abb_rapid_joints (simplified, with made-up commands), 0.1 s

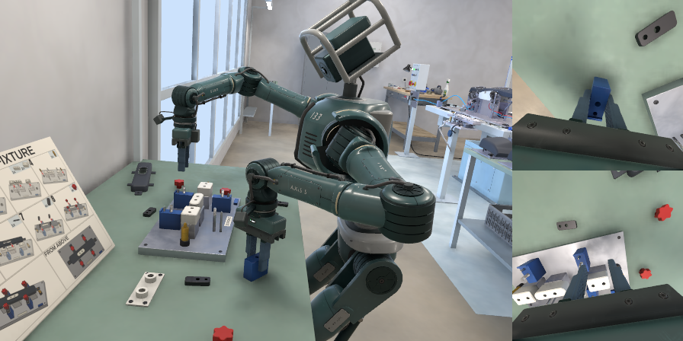R joints 111 9 -110 76 -65 81 61, 501 -6 139, 0 0 -100, 0 -100 0, 38. L joints 116 104 -124 142 80 -90 90, 247 358 33, 0 0 -100, 77 -63 0, 25. Torso joints 357. Base. Camera 233 1179 482, 4 -96 -28, -100 -6 7
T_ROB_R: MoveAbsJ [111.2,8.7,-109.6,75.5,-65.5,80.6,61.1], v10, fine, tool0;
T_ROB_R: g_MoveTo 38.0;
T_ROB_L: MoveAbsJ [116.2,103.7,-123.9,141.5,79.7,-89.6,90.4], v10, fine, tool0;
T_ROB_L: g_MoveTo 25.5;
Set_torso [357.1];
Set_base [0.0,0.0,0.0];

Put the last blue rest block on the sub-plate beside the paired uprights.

T_ROB_L: MoveAbsJ [116.3,103.7,-123.7,141.5,79.9,-89.8,90.4], v10, fine, tool0;
T_ROB_L: g_MoveTo 0.0;
